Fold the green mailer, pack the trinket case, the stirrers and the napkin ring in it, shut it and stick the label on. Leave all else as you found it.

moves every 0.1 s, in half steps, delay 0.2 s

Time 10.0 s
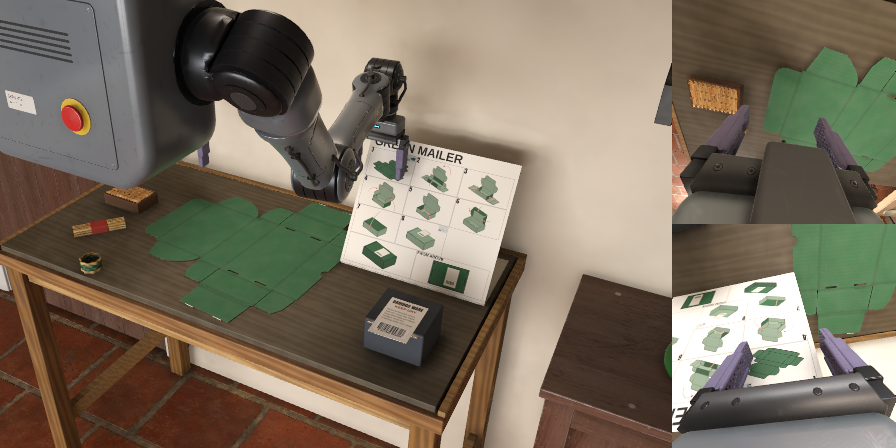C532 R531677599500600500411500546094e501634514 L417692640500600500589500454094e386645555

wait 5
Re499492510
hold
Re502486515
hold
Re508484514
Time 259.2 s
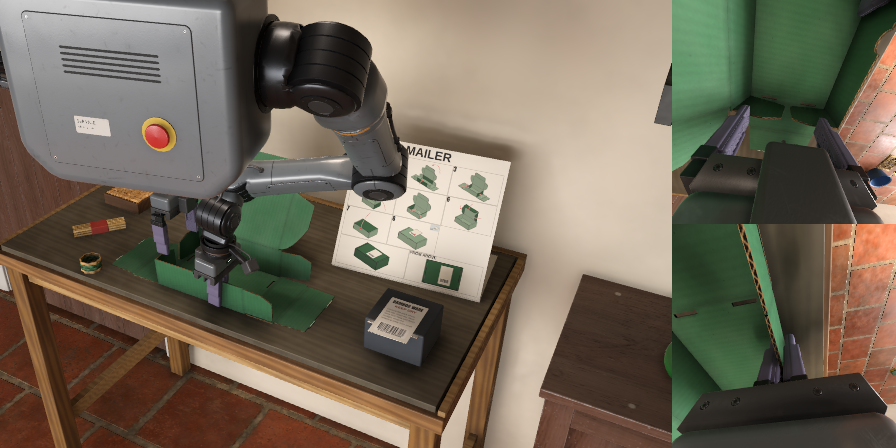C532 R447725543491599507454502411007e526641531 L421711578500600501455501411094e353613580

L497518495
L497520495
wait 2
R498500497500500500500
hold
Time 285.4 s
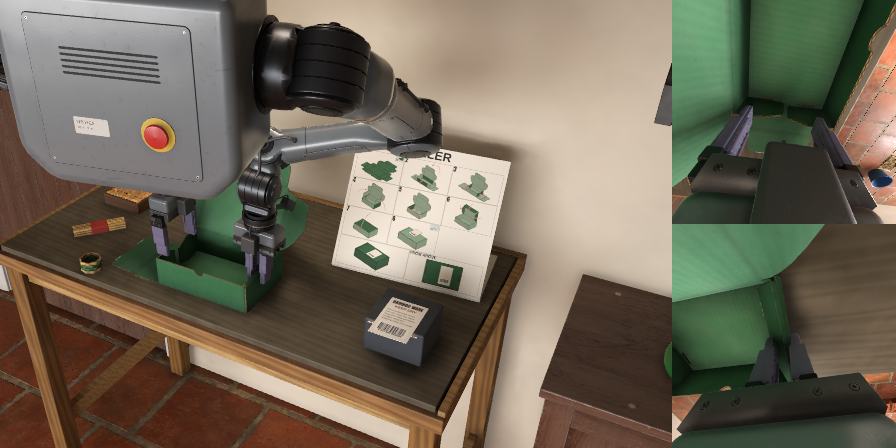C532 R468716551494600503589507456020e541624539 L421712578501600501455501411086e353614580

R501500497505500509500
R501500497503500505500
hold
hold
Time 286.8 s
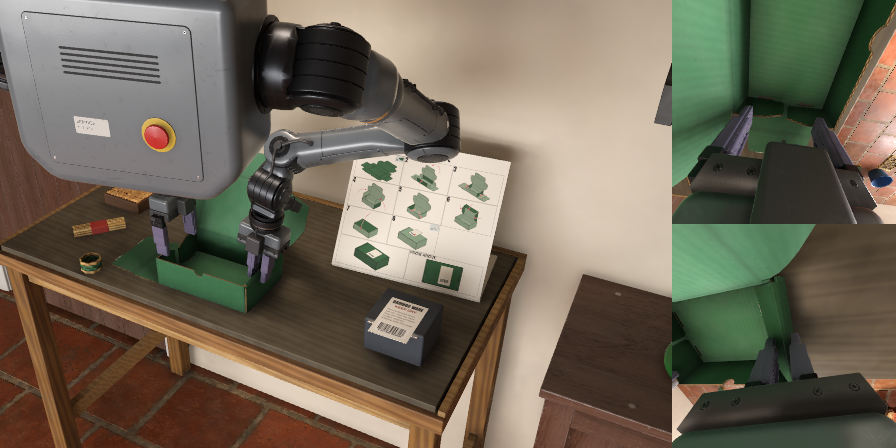C532 R468715551486599507589516456020e548624534 L421712578501600501455501411086e353614580

R498500497500500500494
hold
hold
R499500498501500502495
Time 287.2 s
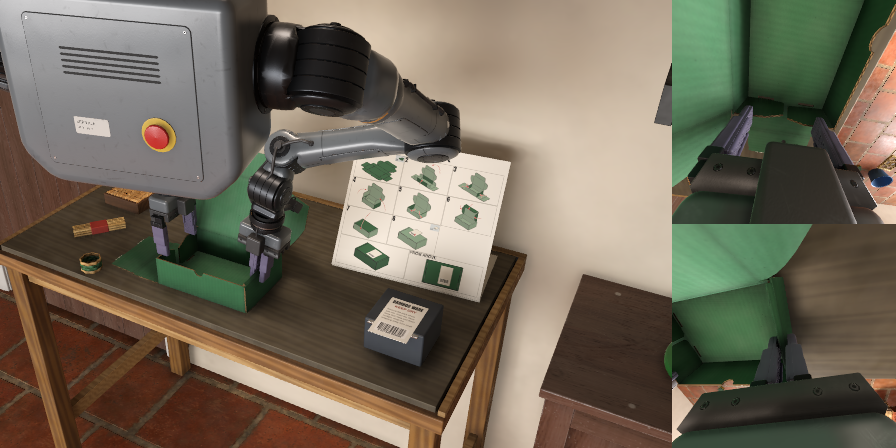C532 R468715551486599507588515456012e548624534 L421712578501600501455501411086e353614580

hold
hold
hold
hold
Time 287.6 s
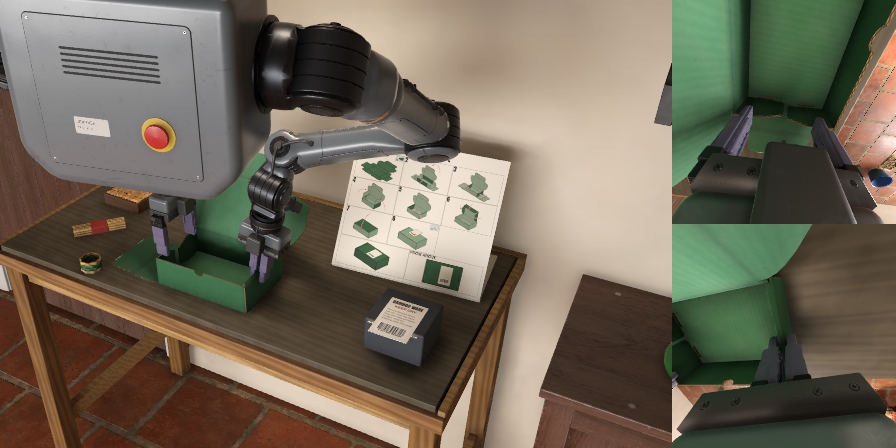C532 R468715551486599507588515456011e548624534 L421712578501600501455501411086e353614580

R499502498
R499504498
R499508498
R499514498
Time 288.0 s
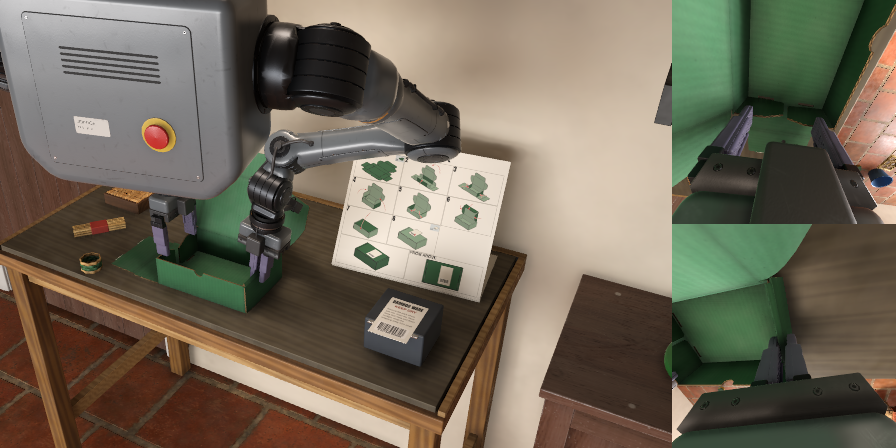C532 R468715551486599507588515456011e548624534 L421712578501600501455501411086e353614580

R499520498
R499524498
R498526497
R498528497
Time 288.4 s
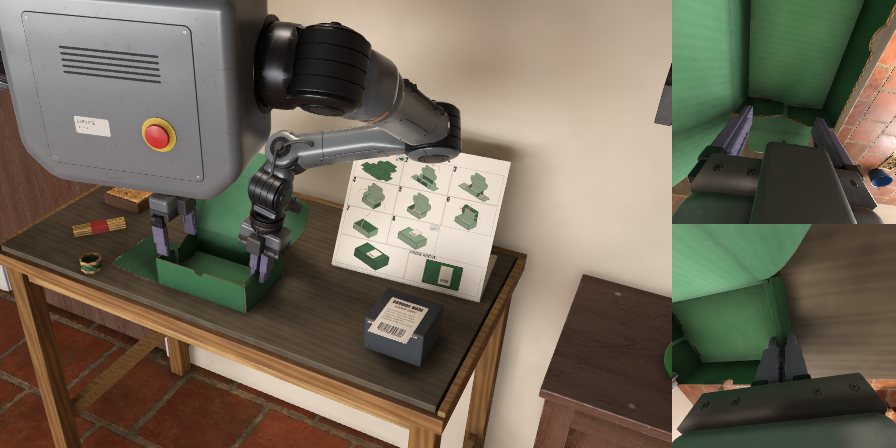C532 R469715551486599507588516456011e549624534 L421712578500600501455501411086e353614580

hold
hold
hold
hold
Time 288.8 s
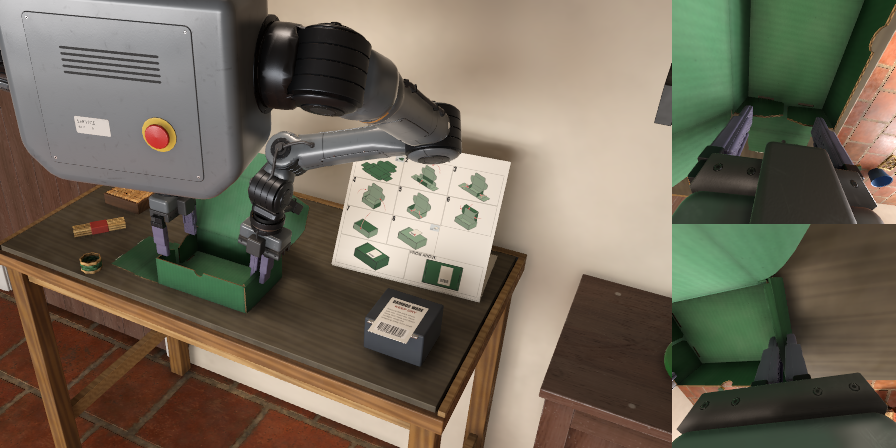C532 R469716551486599507588516456011e549625533 L421712578500600501455501411086e353614580

hold
hold
hold
hold
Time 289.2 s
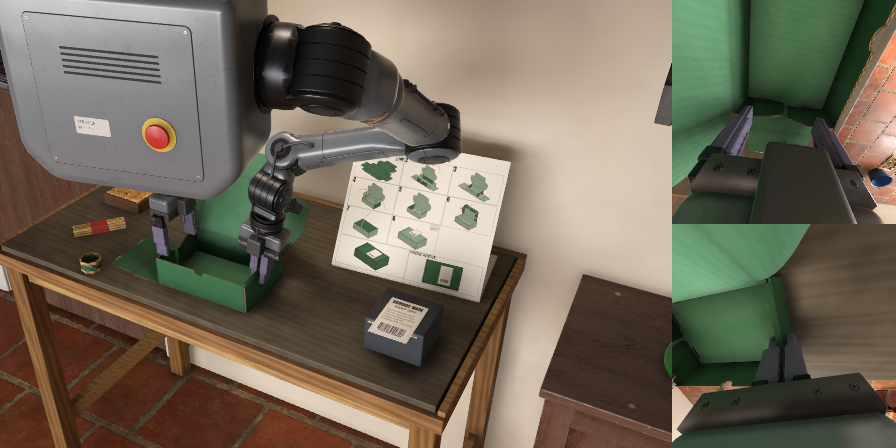C532 R469716551486599507588515456011e548625534 L421712578500600501455501411086e353614580

R498524497499500498500
R498524497498500497500
R499524498497500495500
R499524498497500495500
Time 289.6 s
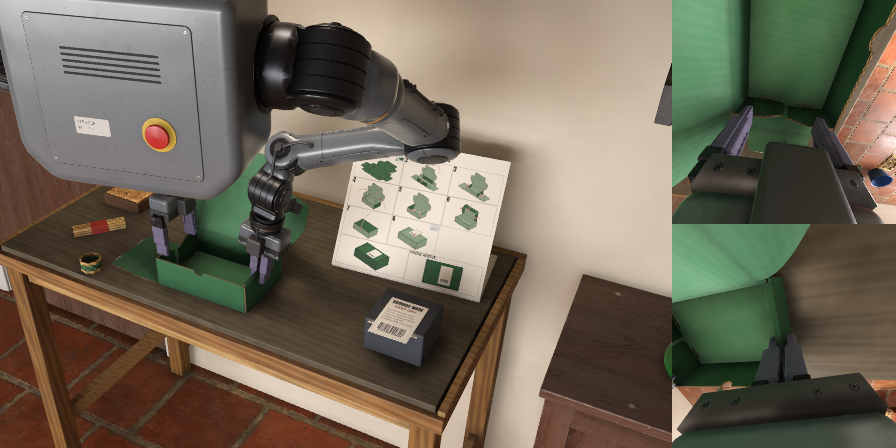C532 R469716551487599507589514456011e548625534 L421712578500600501455501411086e353614580

R499524498497500495500
R498524497497500495500
R500524496497500495500
R498524497497500495492
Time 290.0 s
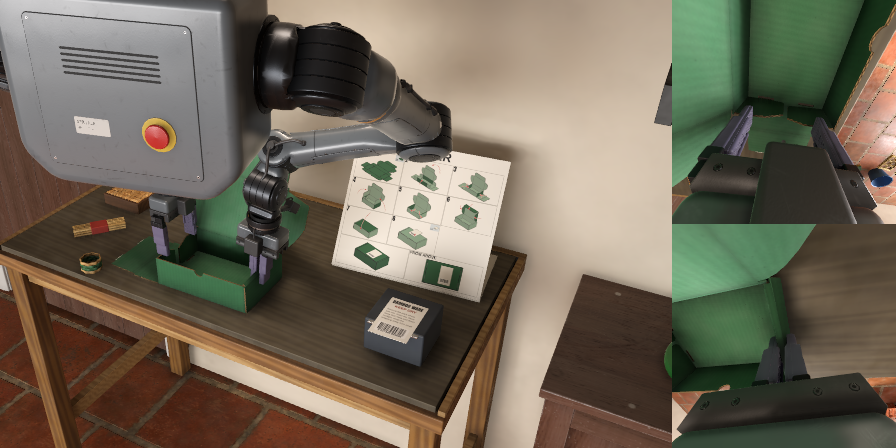C532 R469716551491600504589509456010e544625536 L421712578500600501455501411086e353614580

hold
hold
hold
hold
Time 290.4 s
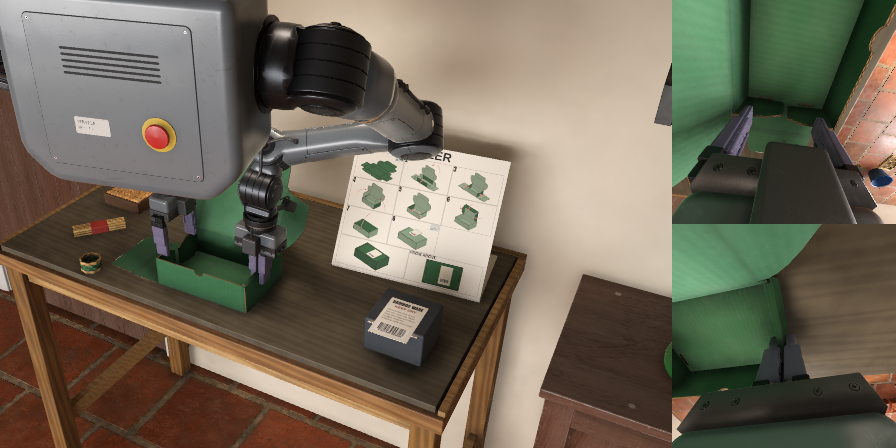C532 R469716551496600502589505456009e541625538 L421712578500600501455501411086e353614580

hold
hold
R498524497
R498524497501500502500
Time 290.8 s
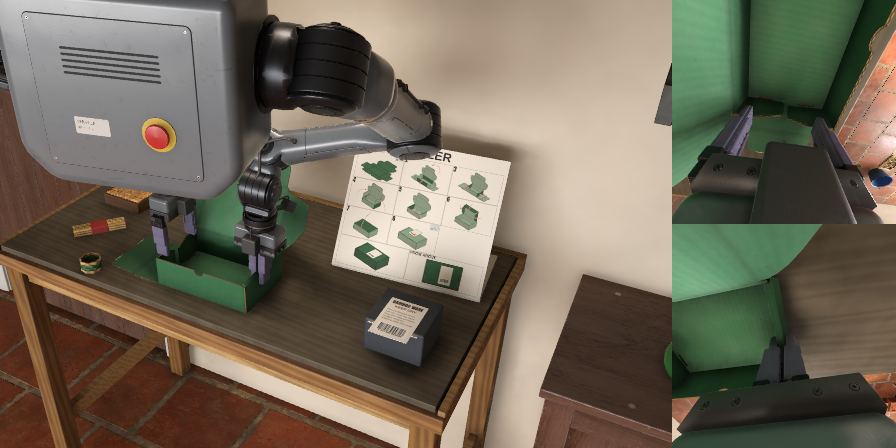C532 R469717551496600502589504456009e541625539 L421712578500600501455501411086e353614580

R498526497
R498528497500500500500
hold
R498530497500500500500
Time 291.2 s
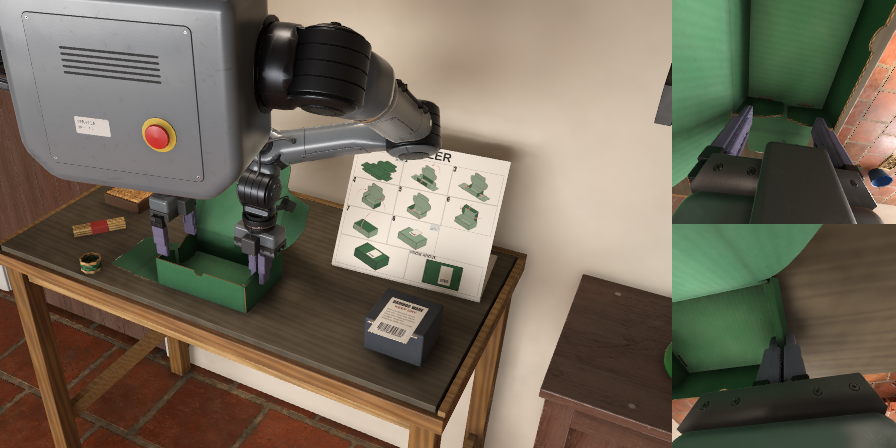C532 R469717551497600502589504455009e540625539 L421712578500600501455501411086e353614580

R498532497
R498532497500500500500
hold
hold
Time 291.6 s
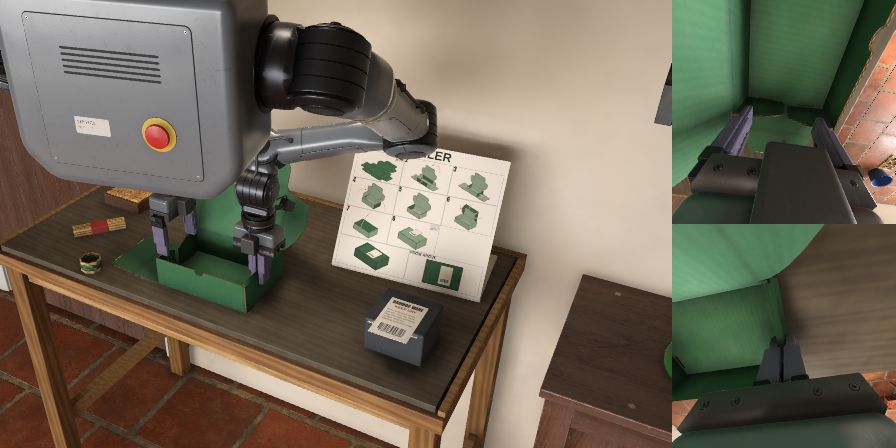C532 R469717551499600501590502455008e539625540 L421712578500600501455501411086e353614580

hold
hold
hold
R498532497501500502505
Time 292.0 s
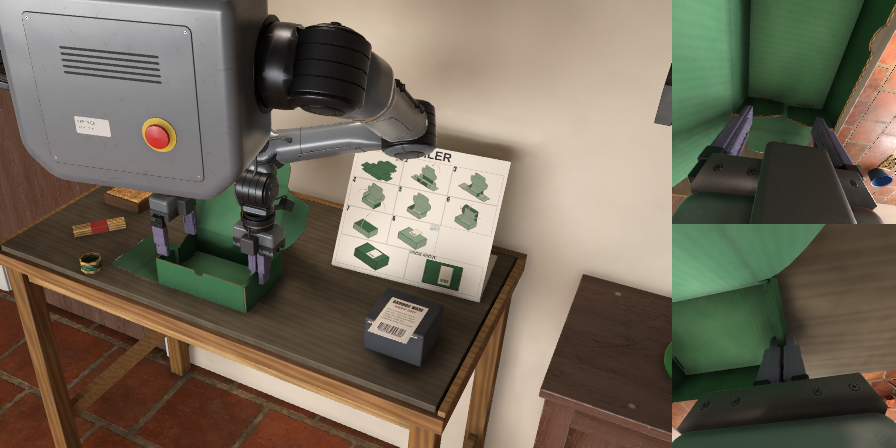C532 R469717551499600500590501455008e538625540 L421712578500600501455501411086e353614580

hold
hold
hold
R498530497501500502505
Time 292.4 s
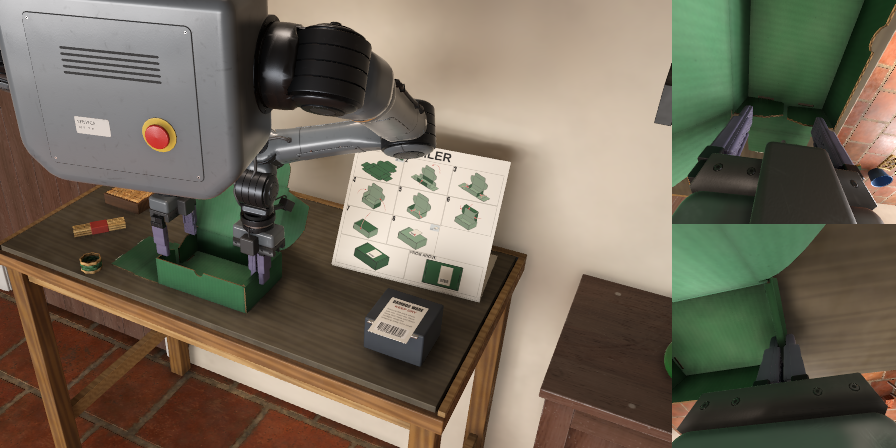C532 R469717551500600500590500456008e538626540 L421712578500600501455501411086e353614580

hold
R498532497
hold
hold
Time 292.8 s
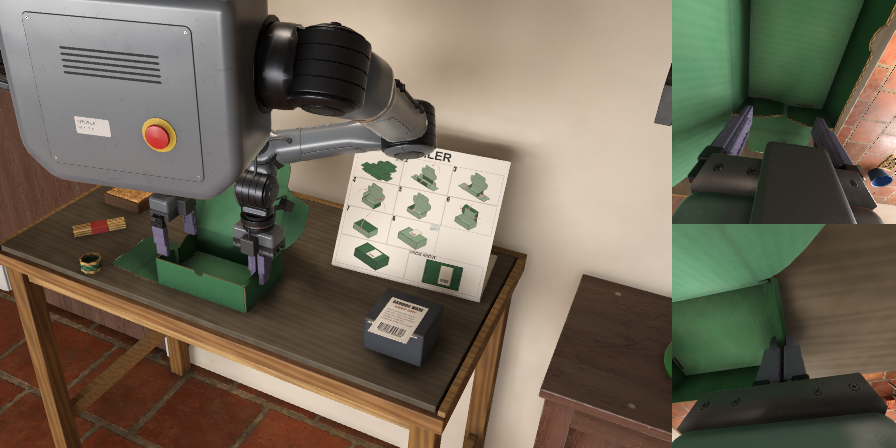C532 R469717551499600501590501456009e538626540 L421712578500600501455501411086e353614580

R498534497500500500500
hold
hold
hold
